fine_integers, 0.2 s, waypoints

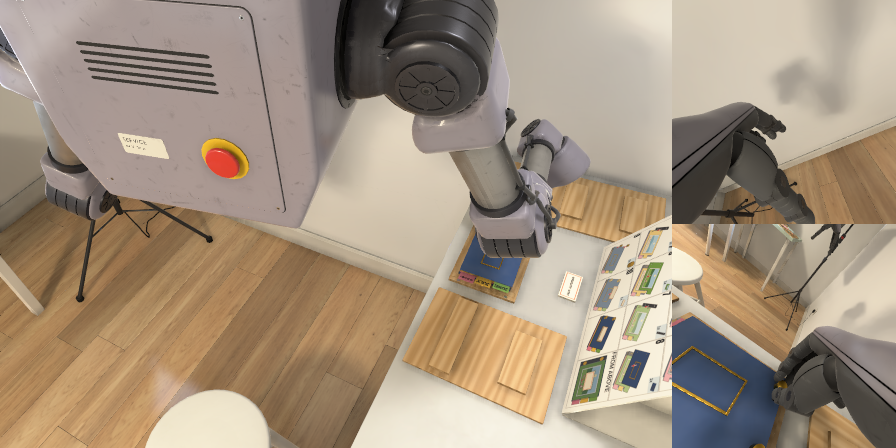R 432 -340 782, 0 -1 -100, 20 98 -1, 7, tips 15 36 124, 21 58 125, 5 59 125, -12 42 56, -27 39 52. L 487 386 893, 0 0 -100, -100 0 0, 96, tips 15 12 123, 26 -105 124, 5 -106 125, -16 -106 122, -40 -102 103. Base. Camera -405 -270 1619, 65 23 -73, 29 -96 -5
43250,-33990,78222,-3190,-31246,164,726,1457,3649,12411,2144,5836,12530,500,5913,12514,-1169,4207,5623,-2748,3898,5188,48667,38569,89251,22209,-22205,45,9600,1502,1201,12308,2592,-10547,12442,500,-10623,12529,-1612,-10635,12168,-3973,-10205,10317,0,0,0

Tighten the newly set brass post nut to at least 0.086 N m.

43262,-34009,78184,-6066,-30880,-2,0,1689,5282,11850,2054,5052,12262,500,5193,12192,-1163,4248,5576,-2736,3946,5146,48704,38589,89274,22222,-22208,39,9600,1500,1195,12310,2592,-10540,12445,500,-10616,12531,-1612,-10634,12168,-3972,-10201,10319,-12,8,2
